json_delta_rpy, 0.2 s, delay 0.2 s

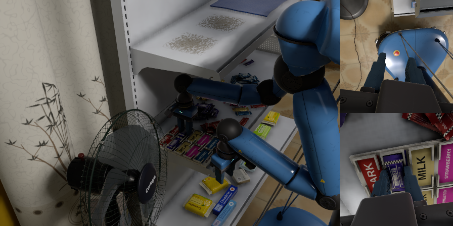R 551 5 738, 0 -1 -100, -100 -1 0, 27. L 268 195 784, 10 -14 -99, -26 -96 11, 36. Base. Camera -126 999 1669, 49 -65 -57, -82 -57 -5

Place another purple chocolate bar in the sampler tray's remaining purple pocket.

{"right": {"position": {"x": 0.1, "y": 0.0, "z": -0.5}, "grip": 0.45}}
